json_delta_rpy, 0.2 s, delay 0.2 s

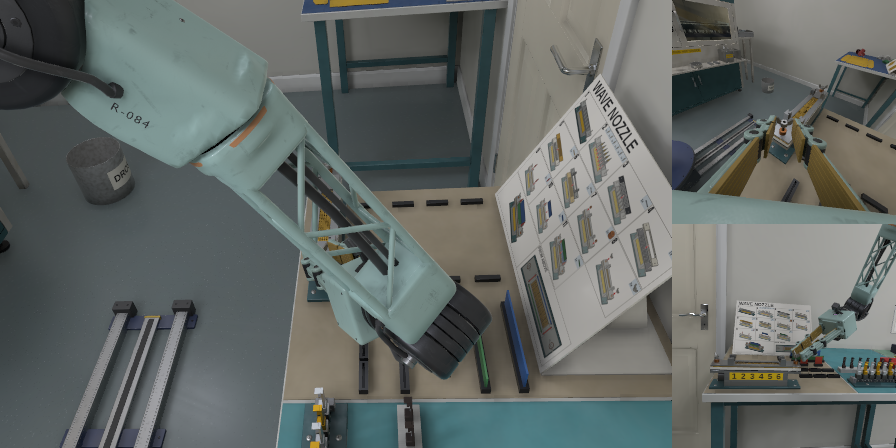R 768 296 117, -44 76 -47, 87 50 0, 32. Camera 868 -335 766, -9 73 -67, 100 4 -9

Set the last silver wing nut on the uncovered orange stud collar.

{"arm": {"position": {"x": 0.0, "y": -0.2, "z": -4.7}, "rotation": {"roll": -0.4, "pitch": -0.3, "yaw": 0.0}, "grip": 0.00}}
